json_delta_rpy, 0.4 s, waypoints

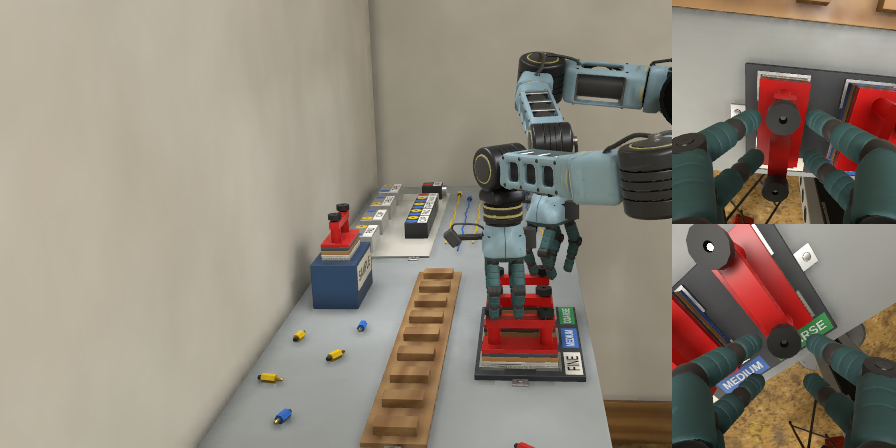R 336 30 106, 0 0 -100, -58 -81 0, 33, tips 19 -24 131, 19 25 131, -19 24 131, -19 -24 131. L 414 236 105, 0 0 -100, 8 -100 0, 33, tips 19 24 131, 19 -25 131, -19 -25 131, -19 24 131. Base. Camera 387 1659 596, 19 -95 -24, -98 -18 -6

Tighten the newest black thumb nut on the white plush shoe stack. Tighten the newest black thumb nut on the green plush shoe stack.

{"right": {"position": {"x": -2.4, "y": -18.3, "z": 0.0}, "rotation": {"roll": 0.0, "pitch": 0.1, "yaw": 58.8}, "thumb": {"thumb_x": -0.9, "thumb_y": 0.2, "thumb_z": 0.0}, "index": {"index_x": 0.0, "index_y": 0.2, "index_z": -0.1}, "middle": {"middle_x": 0.0, "middle_y": 0.3, "middle_z": 0.1}, "ring": {"ring_x": 0.0, "ring_y": -0.3, "ring_z": 0.1}}, "left": {"position": {"x": 10.1, "y": -14.2, "z": 0.0}, "rotation": {"roll": -0.1, "pitch": -0.3, "yaw": 58.8}, "thumb": {"thumb_x": 0.0, "thumb_y": 0.7, "thumb_z": 0.0}, "index": {"index_x": 0.0, "index_y": 0.1, "index_z": 0.1}, "middle": {"middle_x": 0.0, "middle_y": 0.4, "middle_z": 0.1}, "ring": {"ring_x": 0.0, "ring_y": -0.7, "ring_z": 0.1}}, "base": {"forward": -0.2, "left": -0.2, "turn_left": 0.0}}
